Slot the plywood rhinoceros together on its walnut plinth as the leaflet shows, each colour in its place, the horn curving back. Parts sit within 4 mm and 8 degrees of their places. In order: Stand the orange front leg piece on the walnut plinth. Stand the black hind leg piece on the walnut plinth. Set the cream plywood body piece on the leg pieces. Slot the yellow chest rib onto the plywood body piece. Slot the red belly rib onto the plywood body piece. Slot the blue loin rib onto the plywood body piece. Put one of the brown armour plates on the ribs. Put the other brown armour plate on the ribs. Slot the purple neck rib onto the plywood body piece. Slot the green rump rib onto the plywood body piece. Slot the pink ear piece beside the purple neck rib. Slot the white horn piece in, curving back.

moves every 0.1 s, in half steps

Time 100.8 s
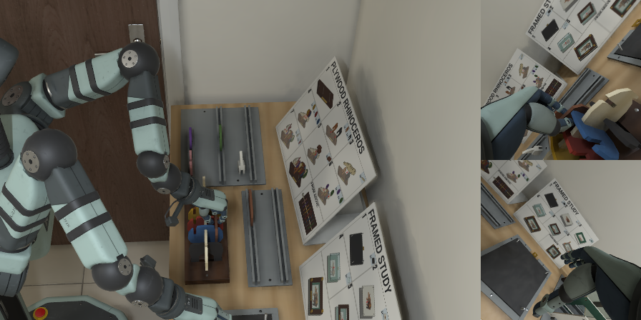C550 R484819410500600500600500508080t513490603i518589604m503590605r489590602e420731442 L487853496506600505401506489003t512472605i513450606m506463557r492465551e445763538

Lt500503500r500501503
Lt500499500i500500499r500501504
L498492500t500502500i500498500m500500502
L498486502i500497500
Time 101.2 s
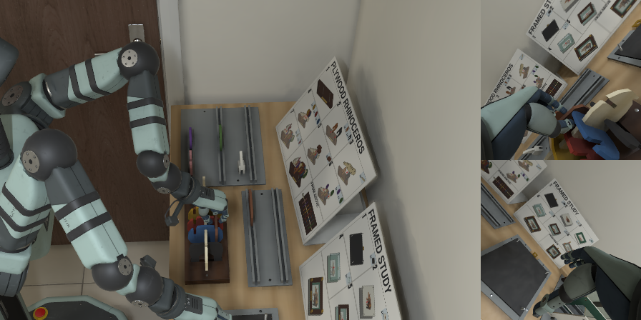C550 R485819410500600500600500508080t513490603i518589604m503590605r489590602e420731442 L487852496506600505401506489006t512474605i513447606m506463560r492467555e445763538

L502474506m500500502
L506466512
L520466526498502502500m500500502e490492542
L536478544496502504500
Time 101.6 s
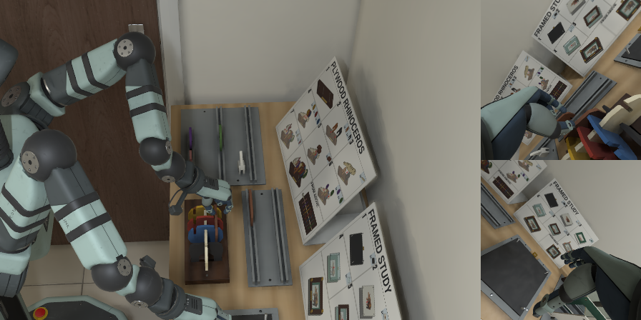C550 R484819410500600500600500508080t513490603i518589604m503590605r489590602e420731442 L491846500505600504401505490009t512476605i513445606m506463562r492467555e442760543

L550502562496502504500
L558526568496502504500
L558546570496502504500
L554554564496502502500
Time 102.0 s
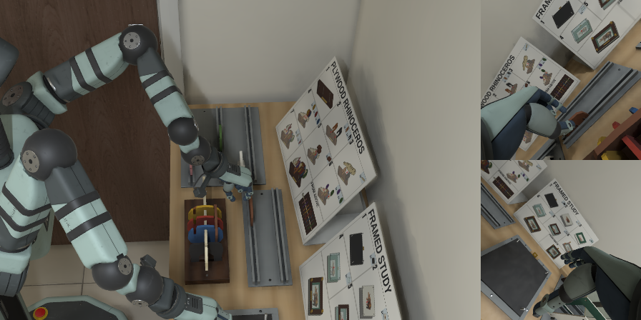C550 R485819410500600500600500508080t513490603i518589604m503590605r489590602e420731442 L502853514501600501400501491009t512476605i513445606m506463563r492467555e442766555

L542550552498502502500
L532542538498502502500
L518528522
L506514510
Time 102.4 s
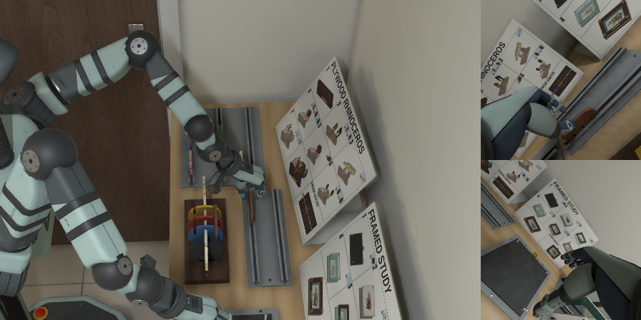C550 R485819410500600500600500508080t513490603i518589604m503590605r489590602e420731442 L509861521500600500400500492009t512476605i513445606m506463563r492467555e443773560

L500504502
hold
hold
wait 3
L498502498
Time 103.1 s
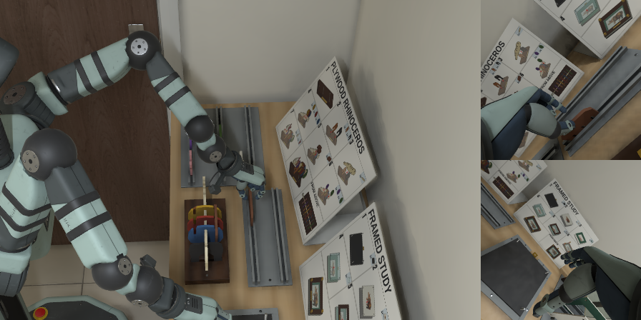C550 R484819410500600500600500508080t513490603i518589604m503590605r489590602e420731442 L509862521500600500400500492009t512476605i513445606m506463563r492467555e443773560

L498506498
L498514498
L498520498500502500500
L498524498
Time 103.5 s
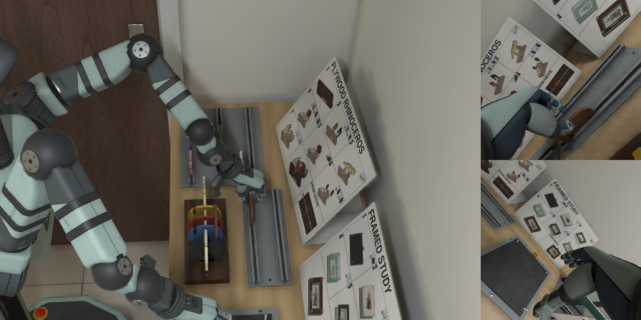C550 R484819410500600500600500508080t513490603i518589604m503590605r489590602e420731442 L509865521500600500400500493009t512476605i513445606m506463563r492467555e444775559

L498524500e506524502
L498520500
L498512500
L498504500
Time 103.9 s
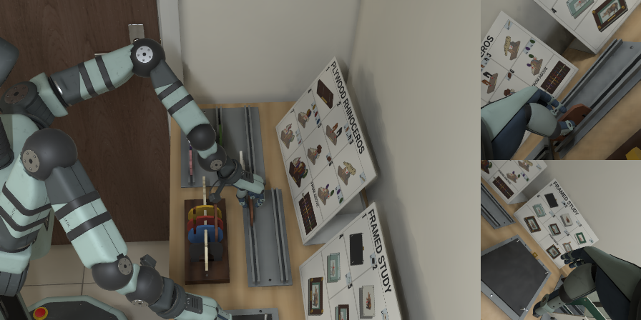C550 R485819410500600500600500508080t513490603i518589604m503590605r489590602e420731442 L509869521500600500400500493009t512476605i513445606m506463563r492467555e445779559

L498500500
hold
hold
Lt500497500i500503500
Lt500494500i500507500
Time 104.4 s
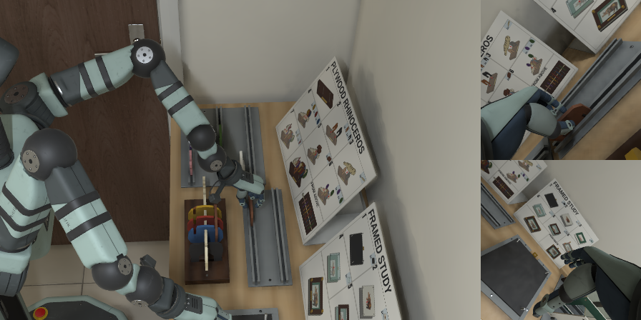C550 R484819410500600500600500508080t513490603i518589604m503590605r489590602e420731442 L509870521500600500400500493007t512475605i513446606m506463563r492467555e445779559

hold
Lt500494500i501507500
Lt500495500i501507500
Lt500495500i501506499
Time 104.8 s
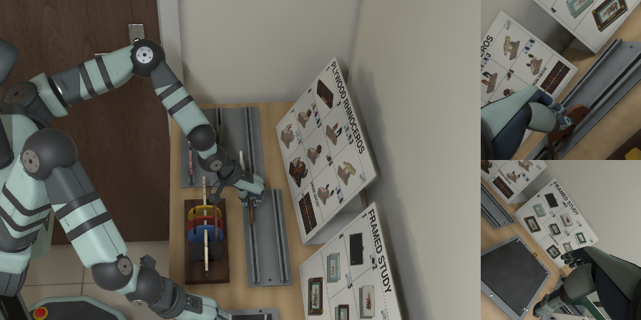C550 R484819410500600500600500508080t513490603i518589604m503590605r489590602e420731442 L509869521500600500400500493000t512469605i513453606m506463563r492467555e445779559

Lt501497499
Lt501494497i501505498m500500498r500499498
Lm500500497r500500498
Lt500494498r500500498
Li500503499m500500497r500500498
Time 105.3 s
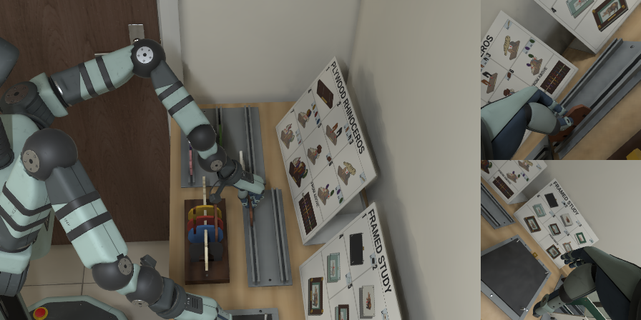C550 R485819410500600500600500508080t513490603i518589604m503590605r489590602e420731442 L509870521500600500400500493000t513470605i514456606m506463560r492466553e445779559

L496492500
L498486500
L498474500500500498500
L496462498
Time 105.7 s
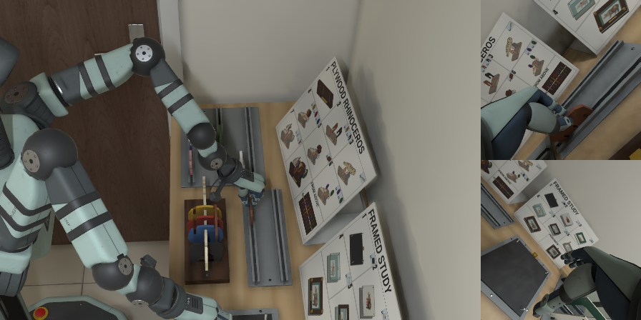C550 R485819410500600500600500508080t513490603i518589604m503590605r489590602e420731442 L509867521500600500400500493000t512470605i514456606m506463558r492466552e445777559

L490454494
L484444490
L472436482
L460430474502500498500
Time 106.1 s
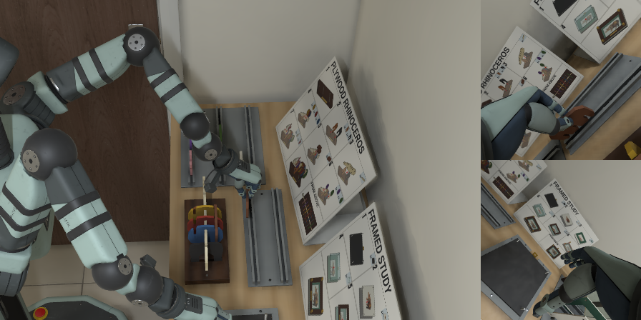C550 R485819410500600500600500508080t513490603i518589604m503590605r489590602e420731442 L506856519501600500400501493000t512470605i514456606m506463558r492466552e442769560

L452426466
L446424462502498498500
L444430462502498498500e482456482
L442438460502500498500t502494498m500500499r500499499
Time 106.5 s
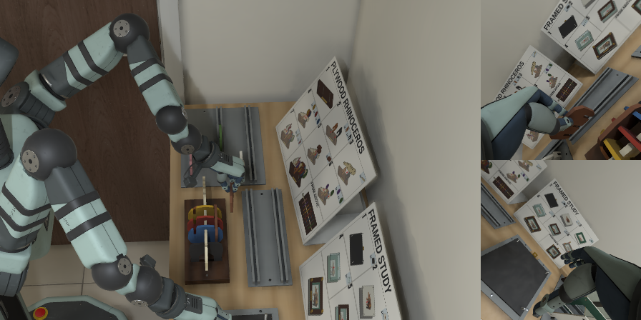C550 R484819410500600500600500508080t513490603i518589604m503590605r489590602e420731442 L495840511503600501400503493000t512470605i514456606m506463558r492466552e437758557

L436454456
L430468452502500498500
L428486450
L434498452504500498500
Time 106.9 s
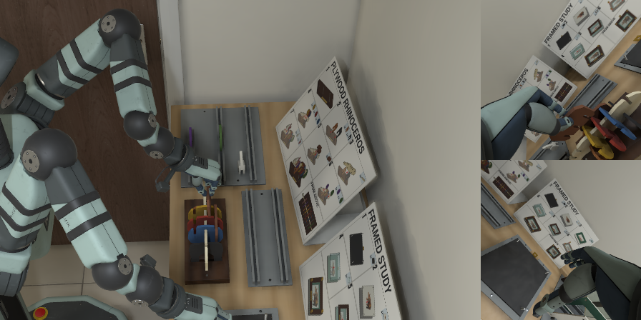C550 R484819410500600500600500508080t513490603i518589604m503590605r489590602e420731442 L482833501505600502400505493000t513470605i514456606m506463557r492465551e434750549

L450508464
L466512478
L482512490e496492476
L492508498e492490482
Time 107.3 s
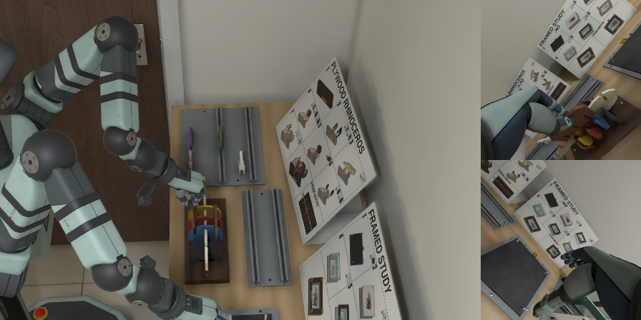C550 R485819410500600500600500508080t513490603i518589604m503590605r489590602e420731442 L474835495505600504400505493000t513470605i514456606m506463557r492465551e434747540

hold
hold
hold
hold
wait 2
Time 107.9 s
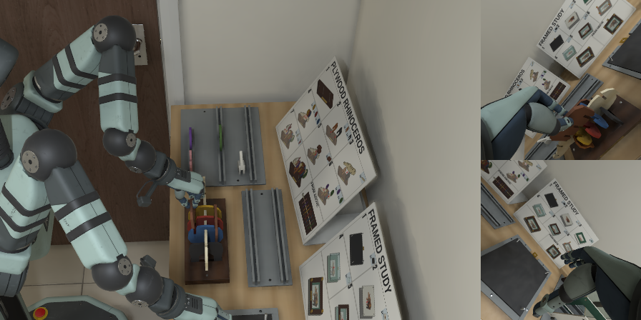C550 R485819410500600500600500508080t513490603i518589604m503590605r489590602e420731442 L474836495505600504400505493000t513470605i514456606m506463557r492465551e433747539

hold
L502502502500498504500
L506504502500496508500
L510504502500494508500
